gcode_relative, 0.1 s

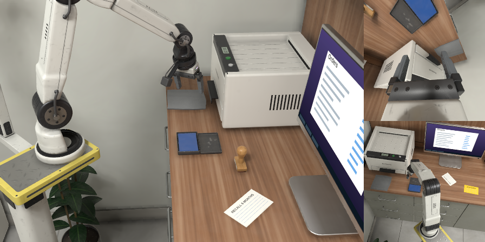R 509 -135 206, 24 1 -97, -23 97 -4, 68. Camera -328 -849 811, 62 55 -55, 66 -75 0

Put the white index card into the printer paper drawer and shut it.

G91 G1 X13.2 Y7.2 Z-6.1 A-0.9 B-2.7 C2.1 S68.0
